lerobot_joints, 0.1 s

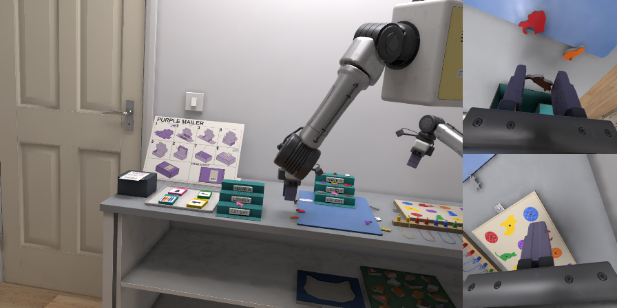R joints -18 15 14 129 29 -100 -30, 307 -327 936, 23 15 -96, 53 -85 -1, 0. L joints 5 33 -36 106 28 -90 101, 357 237 832, 1 2 -100, -89 46 0, 37. Torso joints 577. Base. Camera -807 1117 1250, 86 -47 -19, -46 -88 7
{"right_j1.pos": -18.2, "right_j2.pos": 14.7, "right_j3.pos": 13.7, "right_j4.pos": 129.1, "right_j5.pos": 28.5, "right_j6.pos": -99.5, "right_j7.pos": -30.3, "right_grip.pos": 0, "left_j1.pos": 4.6, "left_j2.pos": 33.4, "left_j3.pos": -35.8, "left_j4.pos": 106.4, "left_j5.pos": 28.1, "left_j6.pos": -89.6, "left_j7.pos": 101.3, "left_grip.pos": 39, "t1.pos": 577.0, "forward.pos": 0.0, "left.pos": 0.0, "turn_left.pos": 0.0}

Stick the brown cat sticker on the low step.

{"right_j1.pos": -18.2, "right_j2.pos": 14.7, "right_j3.pos": 13.8, "right_j4.pos": 129.2, "right_j5.pos": 28.5, "right_j6.pos": -99.6, "right_j7.pos": -30.3, "right_grip.pos": 1, "left_j1.pos": 5.3, "left_j2.pos": 41.3, "left_j3.pos": -40.1, "left_j4.pos": 108.6, "left_j5.pos": 32.5, "left_j6.pos": -84.3, "left_j7.pos": 83.5, "left_grip.pos": 38, "t1.pos": 576.8, "forward.pos": 0.1, "left.pos": 0.1, "turn_left.pos": 0.0}
